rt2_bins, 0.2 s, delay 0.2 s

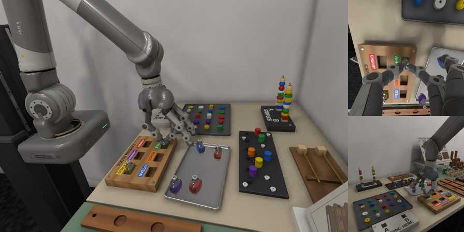R 443 1 63, 6 0 -100, 99 -8 6, 8, tips 0 -17 175, 30 95 176, 0 14 178, -30 95 177. Base. Camera 606 -521 391, -20 88 -43, 98 17 -11

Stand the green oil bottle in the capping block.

0 140 126 140 128 128 126 222 128 125 128 128 138 123 128 131 128 128 138 122 128 128 128
